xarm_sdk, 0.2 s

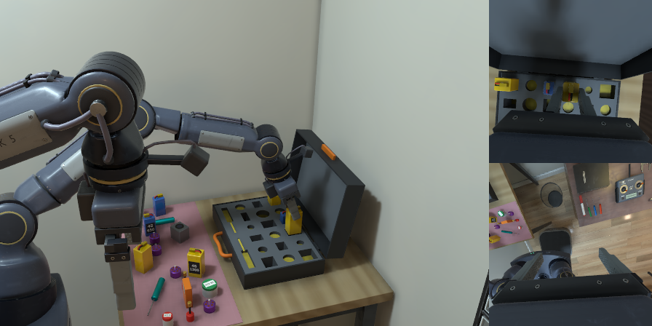R 366 -253 1255, 0 0 -100, 0 -100 0, 110. L 706 351 910, 34 6 -94, 17 -99 0, 29. Base. Camera 444 -771 1669, 10 87 -47, 99 -12 0
right.set_servo_cartesian([366.3, -253.5, 1255.0, -180.0, 0.1, 0.0])
right.set_gripper_position(850)
left.set_servo_cartesian([706.2, 351.2, 909.6, 179.9, -20.0, 9.9])
left.set_gripper_position(228)
base.move(0.0, 0.0, 0.0)

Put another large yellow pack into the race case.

right.set_servo_cartesian([366.1, -253.4, 1255.1, -179.9, 0.0, 0.0])
left.set_servo_cartesian([706.4, 351.7, 900.7, 180.3, -20.1, 9.7])
left.set_gripper_position(164)
